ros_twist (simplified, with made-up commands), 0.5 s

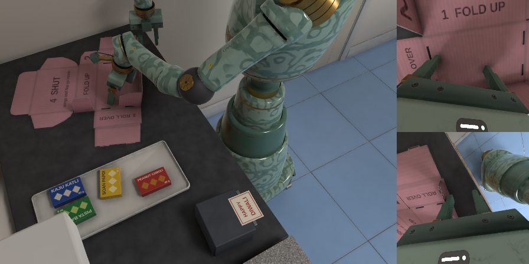R 401 -157 55, 1 1 -100, -100 -4 -1, 44. L 514 34 17, 31 -11 -95, -34 -94 0, 102. Base. Camera 319 861 880, -6 -59 -81, -100 9 0

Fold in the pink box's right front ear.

right_twist: {linear: {x: 0.092, y: 0.071, z: -0.010}, angular: {x: 0.00, y: 0.05, z: 0.00}}
right_gripper: {position: 0.044}
left_twist: {linear: {x: 0.000, y: 0.000, z: 0.000}, angular: {x: 0.00, y: 0.00, z: 0.00}}
left_gripper: {position: 0.102}
cmd_vel: {linear: {x: 0.000, y: 0.000}, angular: {z: 0.000}}
